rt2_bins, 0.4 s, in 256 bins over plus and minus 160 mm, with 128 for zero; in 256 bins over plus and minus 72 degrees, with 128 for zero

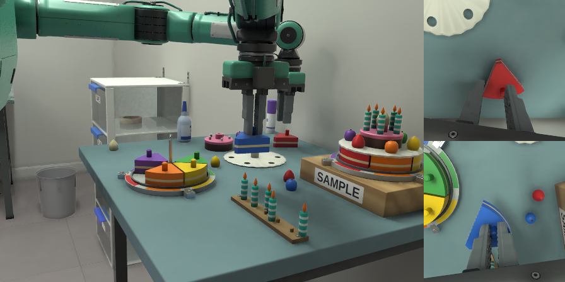R 568 -197 114, 1 0 -100, 100 -3 1, 9. L 780 57 80, -1 0 -100, 7 100 0, 26. Camera 248 -854 260, 33 91 -23, 94 -34 3

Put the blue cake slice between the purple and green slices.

0 73 190 148 127 128 173 255 144 139 117 128 128 139 195
